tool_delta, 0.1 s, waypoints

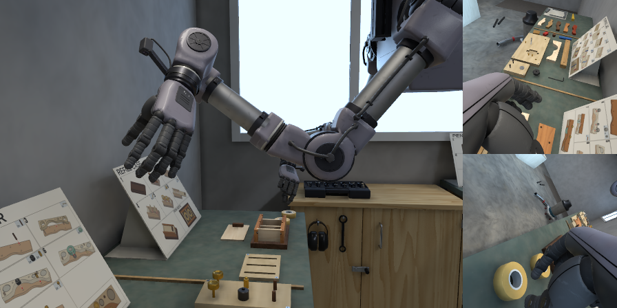R 207 375 1464, -34 93 -17, 21 -10 -97, 10, tips 15 29 124, 22 64 126, 5 43 74, -11 40 66, -27 38 59. L -162 73 614, -64 77 -3, -35 -25 90, 96, tips 15 12 123, 26 -105 124, 5 -106 125, -16 -106 122, -40 -102 103. Base. Camera 439, 0 13 99, 100 2 0

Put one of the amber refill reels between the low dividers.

R507499519500500500499t500500500i500500500m500500500r500501500l500500500 L500500500 B500500501
